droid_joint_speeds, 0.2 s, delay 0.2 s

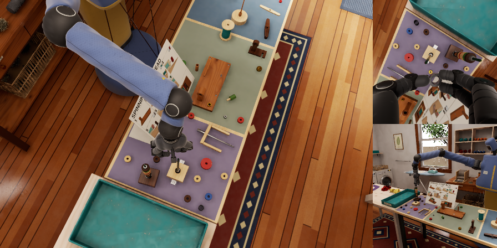R joints 119 38 -134 58 -81 32 -119, 929 -573 266, 0 0 -100, -73 -69 0, 18, tips 0 -22 158, 15 17 159, -15 20 160. Torso joints 646. Base. Camera 1157 -827 1430, -20 30 -93, 78 63 3

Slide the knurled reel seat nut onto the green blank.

[-0.05, -0.10, -0.04, -0.18, -0.02, 0.09, -0.12, 0.98, 0.000, 0.000, 0.000, 0.000, 0.000, 0.000, 0.000, 0.000, 0.000, 0.000, 0.000, 0.000, 0.00]
